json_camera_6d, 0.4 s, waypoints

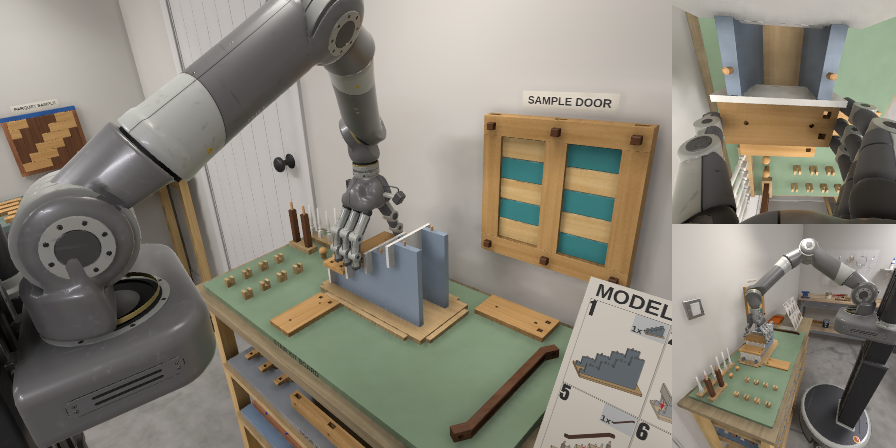R 85 49 1075, 10 91 40, -75 33 -57, 152, tips 0 -95 175, 30 80 178, 0 80 178, -30 79 178. Base. Camera 647, -11 -91 -41
{"arm": {"position": [0.085, 0.049, 1.075], "rotation": [0.656, 0.244, -0.714, -0.748, 0.334, -0.573], "gripper": 0.152, "thumb": [0.000, -0.095, 0.175], "index": [0.030, 0.080, 0.178], "middle": [0.000, 0.080, 0.178], "ring": [-0.030, 0.079, 0.178]}, "base": [0.000, 0.000, 0.000]}

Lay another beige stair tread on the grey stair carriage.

{"arm": {"position": [0.085, 0.054, 1.077], "rotation": [0.656, 0.244, -0.715, -0.748, 0.335, -0.572], "gripper": 0.137, "thumb": [0.000, -0.090, 0.177], "index": [0.030, 0.077, 0.179], "middle": [0.000, 0.077, 0.179], "ring": [-0.030, 0.077, 0.179]}, "base": [0.000, 0.000, 0.000]}
